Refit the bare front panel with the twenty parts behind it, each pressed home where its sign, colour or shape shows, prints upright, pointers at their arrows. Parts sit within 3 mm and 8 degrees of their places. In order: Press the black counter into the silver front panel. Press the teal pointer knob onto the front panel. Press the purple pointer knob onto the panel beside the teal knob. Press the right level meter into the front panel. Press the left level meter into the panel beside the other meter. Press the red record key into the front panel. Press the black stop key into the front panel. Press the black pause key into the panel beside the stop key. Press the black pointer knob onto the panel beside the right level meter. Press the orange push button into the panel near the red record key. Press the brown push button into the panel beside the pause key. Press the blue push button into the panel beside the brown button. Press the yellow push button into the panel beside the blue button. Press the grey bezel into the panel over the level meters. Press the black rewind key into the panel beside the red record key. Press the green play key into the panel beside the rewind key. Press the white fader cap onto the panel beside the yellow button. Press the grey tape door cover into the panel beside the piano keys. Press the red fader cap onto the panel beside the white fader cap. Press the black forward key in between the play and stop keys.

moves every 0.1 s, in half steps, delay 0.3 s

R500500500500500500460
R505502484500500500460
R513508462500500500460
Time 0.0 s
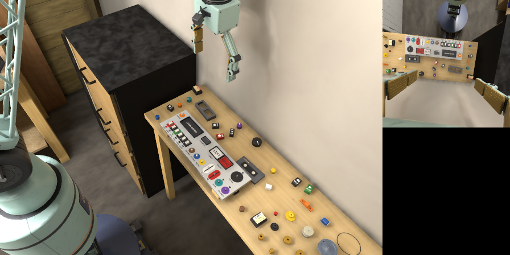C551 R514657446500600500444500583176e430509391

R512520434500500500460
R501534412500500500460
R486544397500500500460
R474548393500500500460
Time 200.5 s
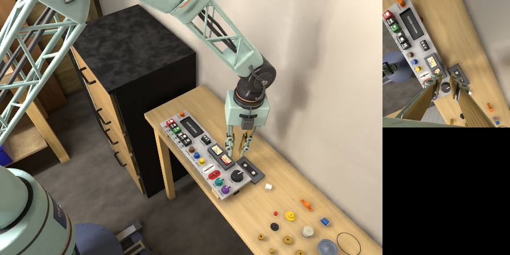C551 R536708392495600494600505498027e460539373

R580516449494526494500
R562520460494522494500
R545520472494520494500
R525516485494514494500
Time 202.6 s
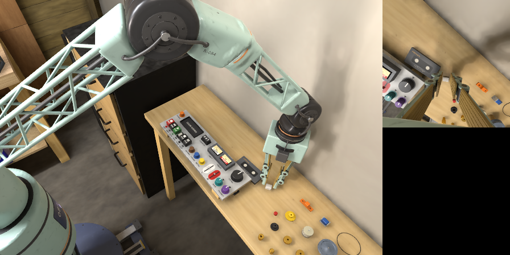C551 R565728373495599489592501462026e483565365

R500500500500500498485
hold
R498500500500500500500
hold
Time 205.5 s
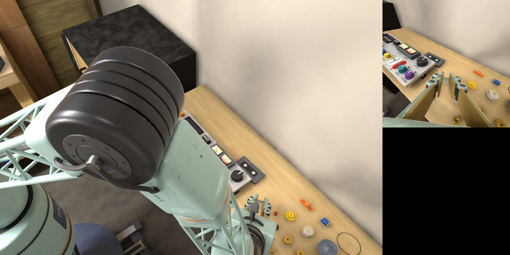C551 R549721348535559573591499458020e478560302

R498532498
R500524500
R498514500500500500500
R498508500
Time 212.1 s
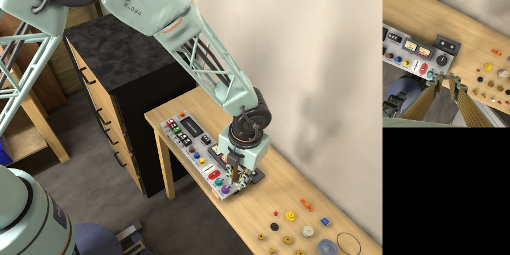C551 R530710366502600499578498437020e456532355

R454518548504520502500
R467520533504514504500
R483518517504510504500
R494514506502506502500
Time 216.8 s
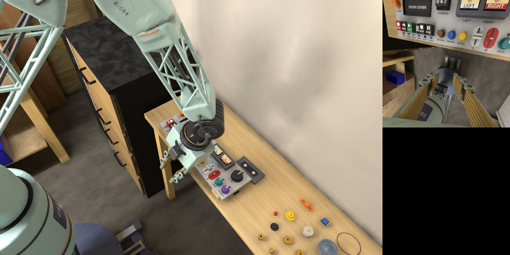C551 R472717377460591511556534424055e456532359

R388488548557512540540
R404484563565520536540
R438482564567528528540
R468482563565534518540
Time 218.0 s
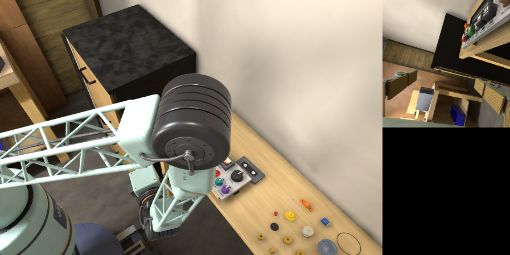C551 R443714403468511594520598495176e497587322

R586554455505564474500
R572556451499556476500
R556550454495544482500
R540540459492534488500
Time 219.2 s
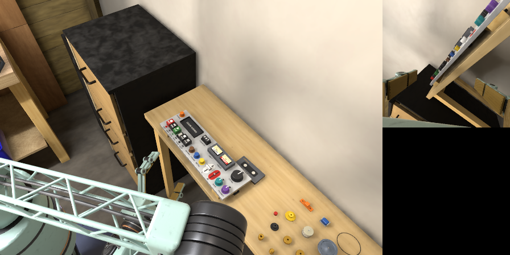C551 R473732389541500591545587479176e505637292

R494490512497490486460
R483480523491478468460
R475466533488468450460
R465454535486462437460
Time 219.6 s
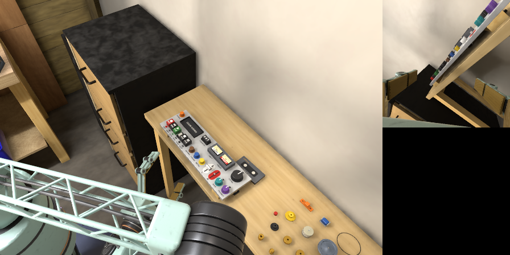C551 R472732389541500591546586479176e505638292

R459446533487456429460
R455442524489454424460
R455442514493452422460
R458442506495452422460
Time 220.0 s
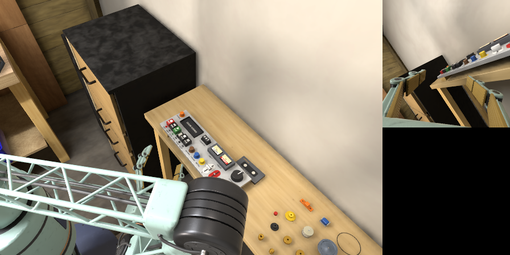C551 R466724396518496598580559488131e505626298

R464444497497452424470
R468448489499452426500
R477450479503450426500
R485452473505450424500
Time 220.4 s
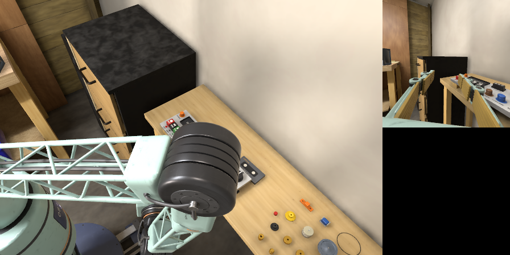C551 R457712398483502599598506516075e500599308

R495456468507448424500
R505460464509446426500
R521466461509444428500
R532472457511442430500
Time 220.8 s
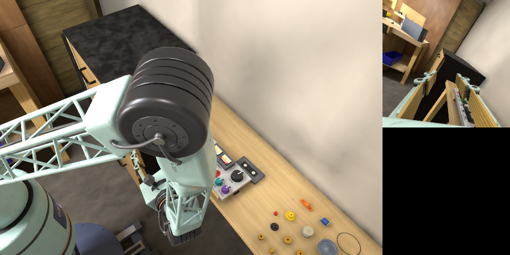C551 R453702393456518588575455548067e489572318

R546478456512440432500
R562486456512438432500
R578494457512438434500
R590500459510436436500
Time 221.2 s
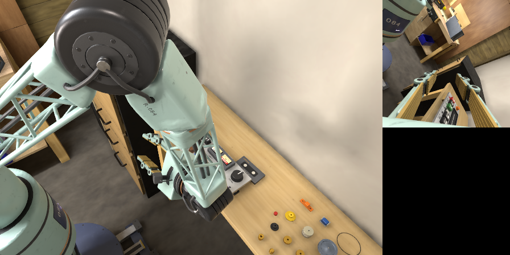C551 R458695384439541568519424563067e474549328

R607510464510434438500
R617518470510434440500
R625526477508436442500
R625530483506438446500
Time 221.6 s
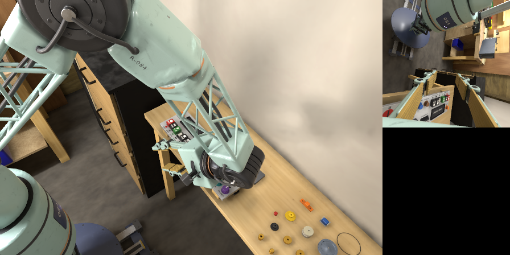C551 R475694375439566545455425549067e465539337

R624534491504442450500
R626536495502444452500
R626536501500446456500
R626536507498448456500
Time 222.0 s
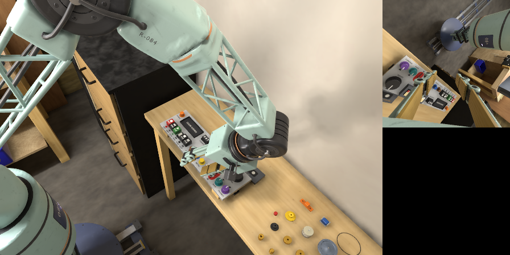C551 R501699371452584524415449511067e464538344

R628540511498448458500
R624536515497450460500
R615532518497454462500
R599526520495460466500
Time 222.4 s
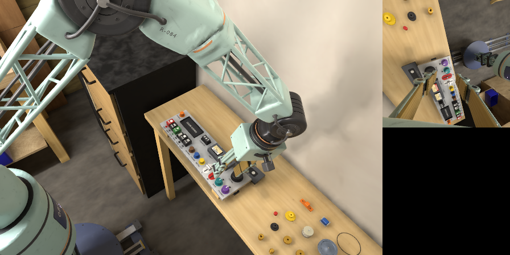C551 R528707371471595510407474474067e468543351

R579518517495468472500
R562514514497476478500
R540510509499486484500
R520504507498494488500
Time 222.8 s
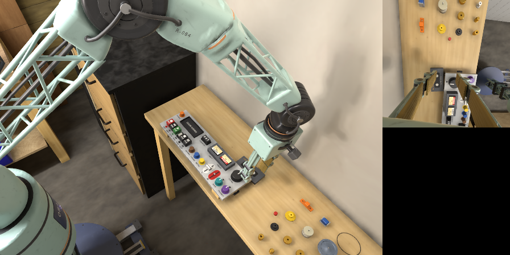C551 R550713374490600502417493445067e472549358

R506502502
R502502500500500496500
hold
hold
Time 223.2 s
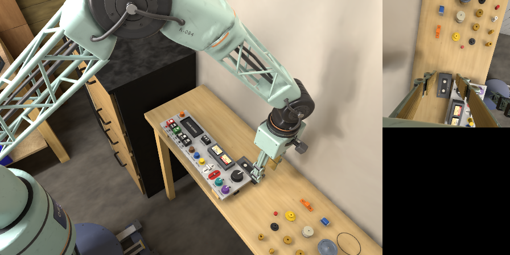C551 R558714376499600500422499437067e473550360

hold
R500522500
R500544500500498500500
R500556500
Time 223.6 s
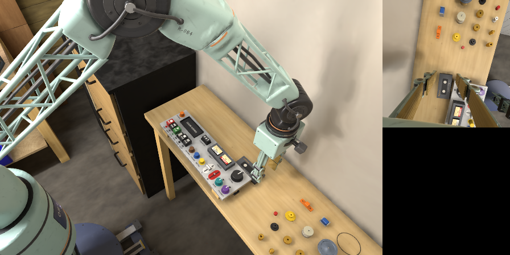C551 R558714376500600500422500437067e473550360

R498550500
R498540500
R500532500
R500522500
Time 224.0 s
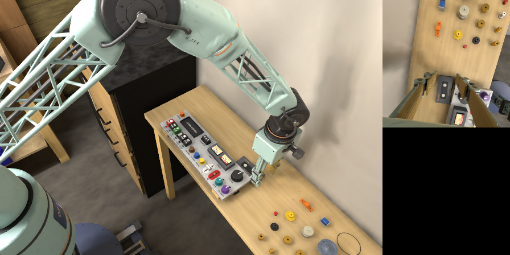C551 R558723376499600500423499437067e476554361

R500514500
R500506500
hold
R500500500
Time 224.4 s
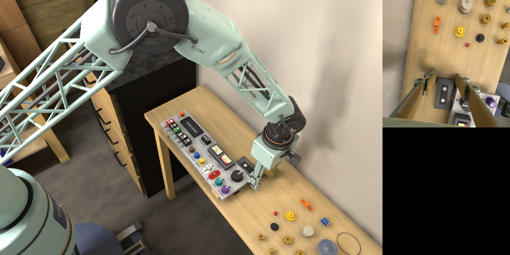C551 R558730376499600500423499437067e479558362

R500498500500500500479
hold
R500500500
hold
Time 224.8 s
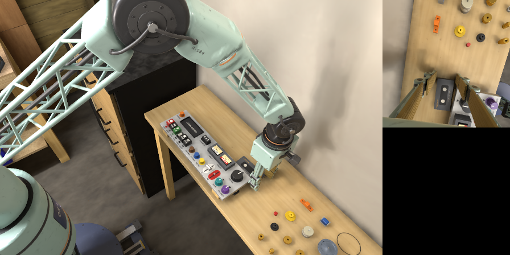C551 R558730376500600500423500437067e479558362

hold
hold
hold
hold
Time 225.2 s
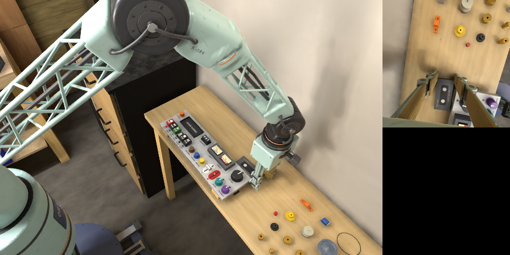C551 R558730376500600500423500437055e479558362

R502500502
R504498502
R504498502
R502494500
R500474500
R498452500502506500500
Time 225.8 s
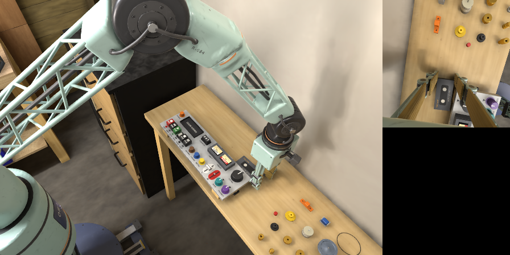C551 R558730376500600500423500437055e479559362

R498450502502530500500
R500466504502558500500
R498478506502576500500
R498480508502582500500
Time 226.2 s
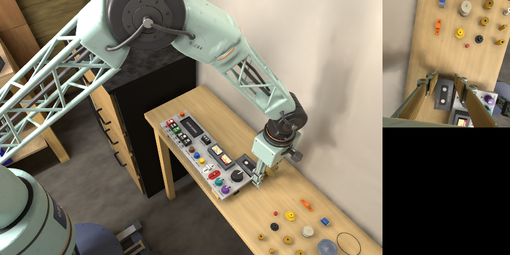C551 R558724376500600500422500438055e477555361

R496484512504582500500
R495486514504580502500
R495488514504582502500
R497488514504582502500
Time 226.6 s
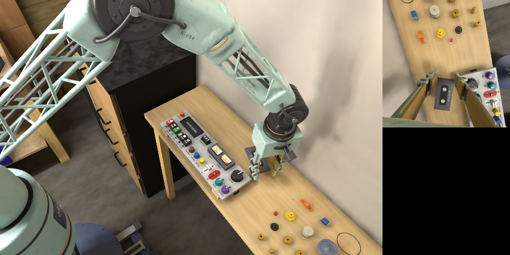C551 R558718378501600501401502485055e474551361

R495490514506582502500
R495490514506582502500
R493492516506582502500
R493492518506582502500
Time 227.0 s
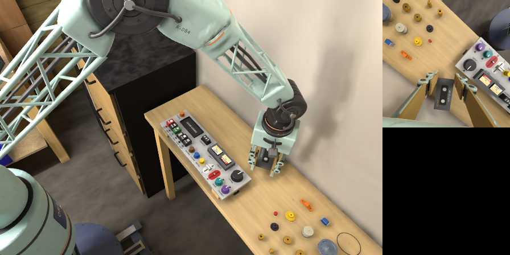C551 R557716381502600503410500544055e472549362

R493492518506582502500
R495490518506582504500
R495490520506582504500
R493492520506582504500
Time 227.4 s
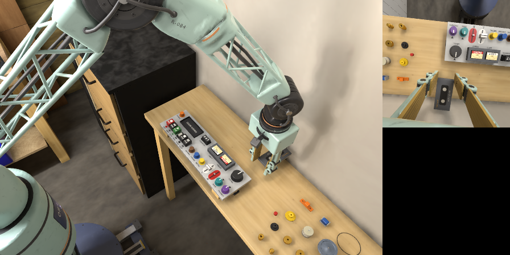C551 R556714384503600506452497588055e470547362

R493494520506582504500
R493494520508582504500
R493494522508582506500
R491494522508582506500
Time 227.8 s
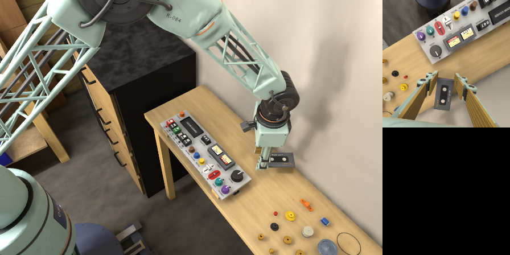C551 R555712388505600507512493599055e468545364

R491494524508582506500
R491494526508582506500
R491494528510582506500
R491494528510580506500
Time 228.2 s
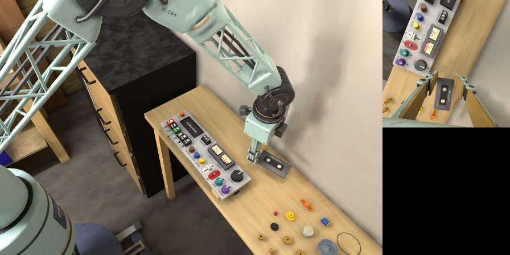C551 R553711392506599509567490573055e466544365

R491494528508580506500
R489494532508578508500
R489496536510578508500
R484496545510574508500
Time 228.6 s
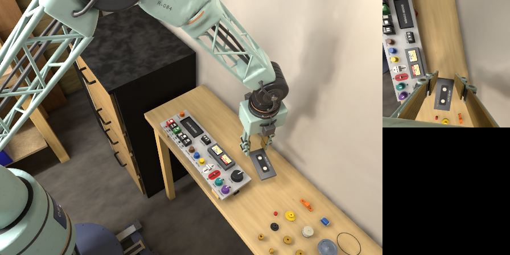C551 R551710398507599511597491521055e464542368

R480496561508568508500
R473496583506548506500
R464498605502522502500
R460504615
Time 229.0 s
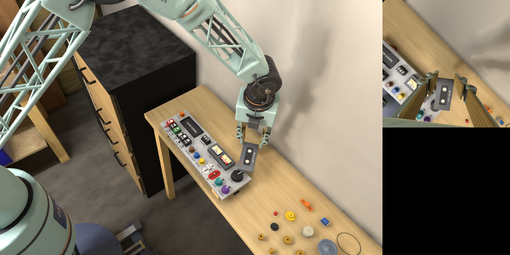C551 R548708406508599513593497464055e462541371

R460512617
R466532597
R478556563
R491566530
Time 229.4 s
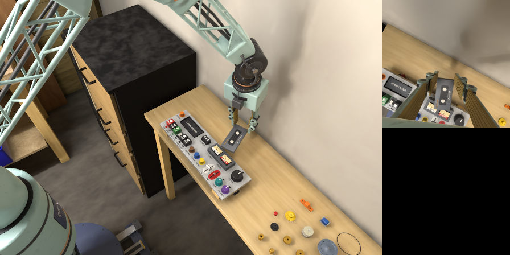C551 R541708426509599512583499444055e458541384

R498560508
R500542500
R500524498
R500508498
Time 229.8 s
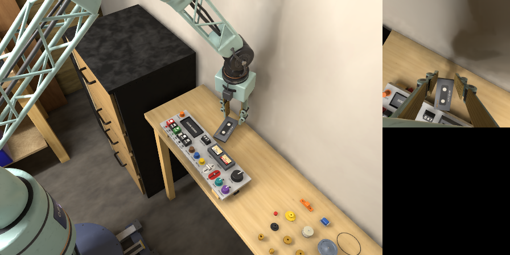C551 R536718441508599511583499444055e459547395

hold
hold
hold
R492500488500502500500
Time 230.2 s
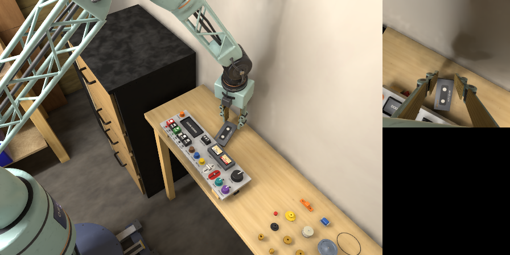C551 R536724442509599513583500444055e461551395

R483502473
R471506459494500504500
R468514453488500510500
R466520451483500513500
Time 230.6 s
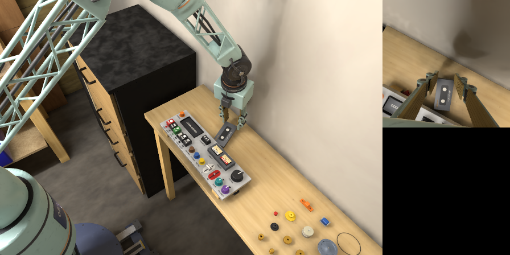C551 R535725440509599513582500443055e461550395

R468518453484500511500
R473510461488500508500
R479506471492500506500
R487504481
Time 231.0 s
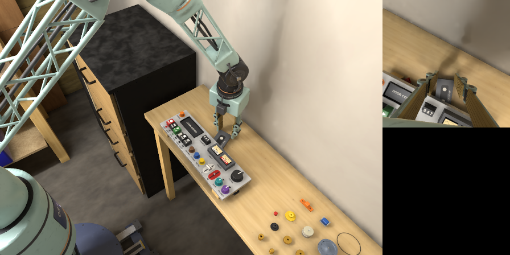C551 R529727430503600506582501443055e461549393

R492504490496498502500
R494502494498490502500
R496502494498482500500
R509500484498474500500
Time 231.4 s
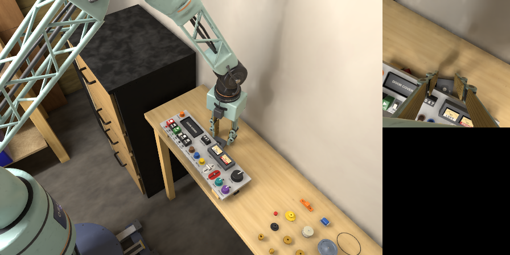C551 R525729424500600502583501443055e462549392

R523500475500466500500
R535498469502462502500
R541498471504464500500
R544490494508474496500
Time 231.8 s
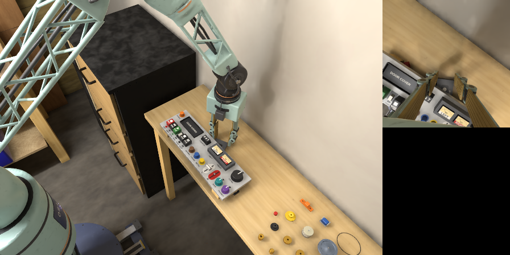C551 R526729422500600500590500457055e462549392

R542488512510486494500
R524494507504482496500
R510504490498472498500
R523500485502480498500
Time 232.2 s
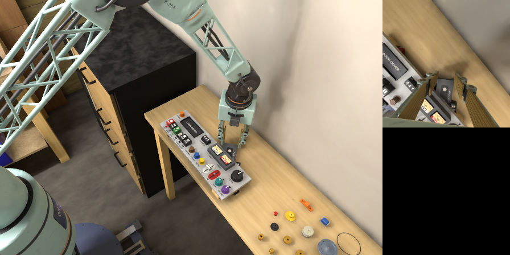C551 R534728418500600505598501479055e466551387

R544492488508492498500
R554494488506496500500
R550504488498494500500
R530512487490488500500
